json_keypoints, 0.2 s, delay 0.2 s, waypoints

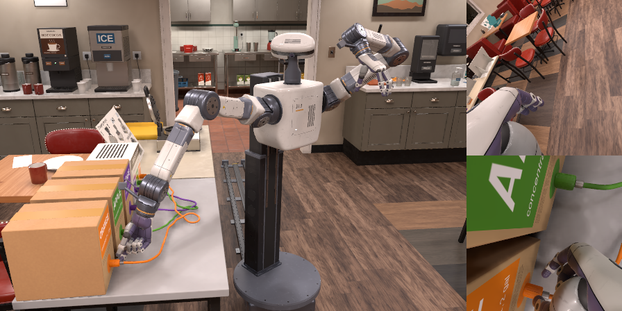R 214 -901 65, 32 -80 -51, -47 33 -82, 14, tips 14 32 122, 15 77 126, 7 44 65, -10 42 57, -22 41 52. L 397 50 473, 0 0 -100, -100 0 0, 96, tips 15 12 123, 21 -106 124, 4 -106 125, -13 -107 122, -28 -104 102. Base. Camera 1227 -1285 739, -73 59 -33, 63 78 0
{"right": {"points": [176.3, -805.5, 126.8, 222.4, -907.0, 79.4, 206.3, -895.7, 51.6], "thumb": [13.7, 31.6, 122.2], "index": [15.0, 76.9, 126.0], "middle": [6.8, 44.2, 64.9], "ring": [-9.9, 42.0, 57.5], "little": [-21.6, 40.9, 51.9]}, "left": {"points": [396.8, 50.1, 593.0, 338.8, 50.3, 473.0, 454.8, 50.3, 473.0], "thumb": [15.0, 12.0, 123.1], "index": [21.1, -105.7, 124.2], "middle": [4.0, -106.2, 125.3], "ring": [-12.6, -106.9, 121.5], "little": [-28.2, -104.4, 102.2]}, "base": [0.0, 0.0, 0.000]}

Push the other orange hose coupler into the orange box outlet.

{"right": {"points": [197.7, -768.3, 199.8, 245.6, -871.1, 155.6, 226.2, -857.5, 122.0], "thumb": [14.6, 21.5, 123.5], "index": [15.0, 72.8, 125.7], "middle": [5.8, 44.0, 73.2], "ring": [-9.9, 41.2, 62.9], "little": [-21.1, 38.6, 58.2]}, "left": {"points": [397.2, 51.7, 593.2, 339.2, 51.8, 473.2, 455.2, 51.7, 473.2]}, "base": [0.0, 0.0, -0.001]}
